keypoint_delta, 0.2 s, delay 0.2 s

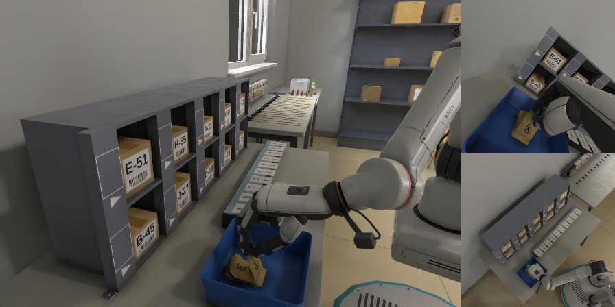R 56 403 482, -35 93 14, -87 -38 32, 0, tips 21 59 175, 32 80 178, 7 79 177, -15 61 80, -31 59 72. Base. Camera 485, 0 36 93, 100 -1 0

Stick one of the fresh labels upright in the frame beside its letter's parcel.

R500500500515507495484493507t501489501i501507500m501507500r500498506l501497507 B500500500
